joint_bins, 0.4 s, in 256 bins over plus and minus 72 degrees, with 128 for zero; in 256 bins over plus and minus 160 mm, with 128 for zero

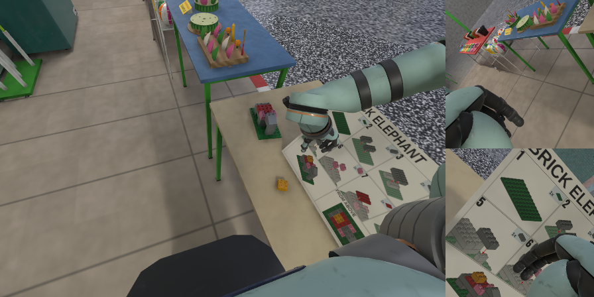R joints 102 83 -120 134 -142 112 -46, 326 -372 166, 0 0 -100, -17 -99 0, 43, tips 12 11 105, 17 67 105, 4 67 105. L joints 146 131 -109 127 132 -96 39, 332 397 409, 0 0 -100, -96 29 0, 28, tips 13 -11 104, 13 -67 105, 5 -37 62. Torso joints 273. Base. Camera 112 -22 609, 53 -19 -83, -29 -96 3

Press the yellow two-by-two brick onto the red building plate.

105 106 140 119 137 126 165 154 128 125 128 129 130 128 128 130 128 128 128 128 128 128 128 128 89 128 128 128 128 128 128 128 128 128 128 128 128 128
